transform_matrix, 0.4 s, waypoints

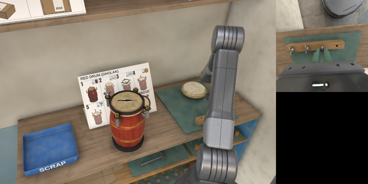R 325 -440 89, 0 0 -100, 33 94 0, 13. Base. Camera -112 510 967, 59 -52 -62, -66 -75 0
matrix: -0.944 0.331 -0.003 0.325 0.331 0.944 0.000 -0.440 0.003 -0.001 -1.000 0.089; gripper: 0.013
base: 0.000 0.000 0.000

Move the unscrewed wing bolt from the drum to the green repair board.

matrix: -0.944 0.331 -0.003 0.325 0.331 0.944 0.001 -0.439 0.003 0.000 -1.000 0.070; gripper: 0.028
